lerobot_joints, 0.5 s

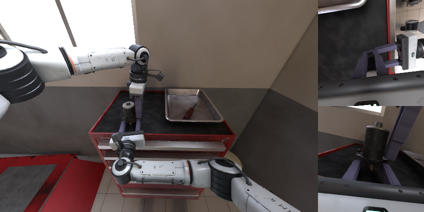R joints 56 -7 -91 82 -34 -82 -92, 577 152 32, 99 13 -1, 13 -99 5, 55. L joints 111 11 -109 60 -69 92 -44, 564 108 73, 0 10 -100, -100 0 0, 21. Torso joints 360. Camera 159 2 388, 83 2 -56, 2 -100 0
{"right_j1.pos": 55.7, "right_j2.pos": -7.3, "right_j3.pos": -90.6, "right_j4.pos": 81.7, "right_j5.pos": -33.7, "right_j6.pos": -82.0, "right_j7.pos": -91.9, "right_grip.pos": 43, "left_j1.pos": 111.3, "left_j2.pos": 11.2, "left_j3.pos": -108.9, "left_j4.pos": 60.4, "left_j5.pos": -68.8, "left_j6.pos": 92.3, "left_j7.pos": -44.5, "left_grip.pos": 16, "t1.pos": 360.2}

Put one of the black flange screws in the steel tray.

{"right_j1.pos": 55.7, "right_j2.pos": -7.3, "right_j3.pos": -90.6, "right_j4.pos": 81.8, "right_j5.pos": -33.7, "right_j6.pos": -82.0, "right_j7.pos": -92.0, "right_grip.pos": 35, "left_j1.pos": 111.4, "left_j2.pos": 11.4, "left_j3.pos": -108.9, "left_j4.pos": 60.8, "left_j5.pos": -68.8, "left_j6.pos": 92.3, "left_j7.pos": -44.2, "left_grip.pos": 8, "t1.pos": 360.4}
